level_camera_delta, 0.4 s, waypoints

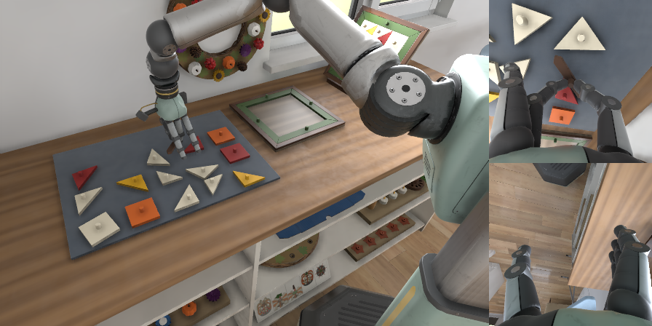R 741 399 778, 1 100 -1, -75 1 67, 126, tips 0 -75 145, 23 74 147, 0 74 147, -23 74 147. L -189 573 745, 0 100 1, -66 -1 75, 7, tips 0 14 145, 23 -84 143, 0 -11 146, -23 -88 141. Base. Camera 646, 2 67 74, 100 -3 0

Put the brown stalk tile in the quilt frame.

R500500500500499500500r500500500 L610500550500501499493t500492497i500496498m500512495r500499499 B500500500
